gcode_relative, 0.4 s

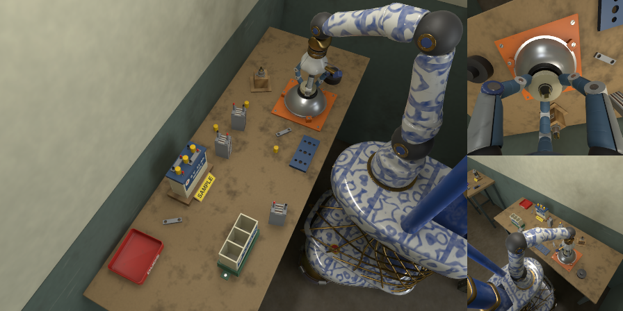R 436 -79 101, 1 0 -100, 60 80 1, 48, tips 0 -32 146, 28 16 146, -28 16 146. Base. Camera 121 774 1043, 32 -42 -85, -81 -59 -2

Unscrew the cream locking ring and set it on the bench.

G91 G1 X0.0 Y0.1 Z0.2 A-0.3 B0.1 C18.6 S33.5
